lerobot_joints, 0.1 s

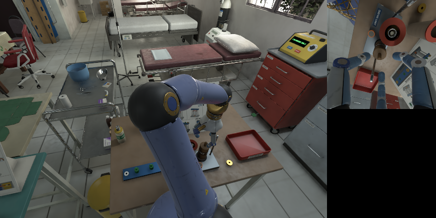R joints 138 -34 95 122 40 62 -58, 379 -152 186, 0 1 -100, 99 -10 0, 59, tips 0 -38 146, 32 19 147, -32 19 147. Torso joints 581. Base. Camera 20 132 761, 71 -16 -69, -23 -97 0
{"j1.pos": 137.8, "j2.pos": -34.5, "j3.pos": 94.8, "j4.pos": 122.1, "j5.pos": 40.1, "j6.pos": 61.8, "j7.pos": -58.0, "grip.pos": 42, "thumb_x.pos": 0.0, "thumb_y.pos": -37.5, "thumb_z.pos": 146.3, "index_x.pos": 32.5, "index_y.pos": 18.8, "index_z.pos": 146.8, "middle_x.pos": -32.4, "middle_y.pos": 19.0, "middle_z.pos": 146.6, "t1.pos": 581.4, "forward.pos": 0.0, "left.pos": 0.0, "turn_left.pos": 0.0}

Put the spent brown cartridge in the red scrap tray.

{"j1.pos": 141.3, "j2.pos": -35.6, "j3.pos": 99.0, "j4.pos": 124.5, "j5.pos": 42.5, "j6.pos": 57.7, "j7.pos": -60.6, "grip.pos": 42, "thumb_x.pos": 0.0, "thumb_y.pos": -37.6, "thumb_z.pos": 146.3, "index_x.pos": 32.4, "index_y.pos": 19.0, "index_z.pos": 146.7, "middle_x.pos": -32.9, "middle_y.pos": 18.3, "middle_z.pos": 146.5, "t1.pos": 581.4, "forward.pos": 0.2, "left.pos": -0.1, "turn_left.pos": 0.0}
